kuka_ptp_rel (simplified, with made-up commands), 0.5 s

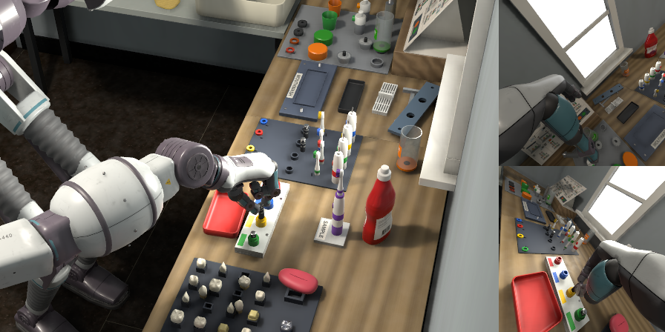R joints 108 46 -89 123 52 -41 25, 636 40 75, 14 16 -98, 46 86 21, 0, tips 22 44 152, 25 70 155, 9 56 79. L joints 20 66 56 113 77 -97 3, 513 652 318, 0 0 -100, -100 0 0, 119, tips 21 13 152, 30 -130 154, 6 -130 154. Torso joints 291. Camera 1278 -934 1269, -41 60 -68, 83 55 -2

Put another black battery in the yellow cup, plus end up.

R: PTP_REL {A1 0.48, A2 -0.82, A3 -0.56, A4 -1.58, A5 3.67, A6 -0.56, A7 -1.54}
R: GRIP(0.2)
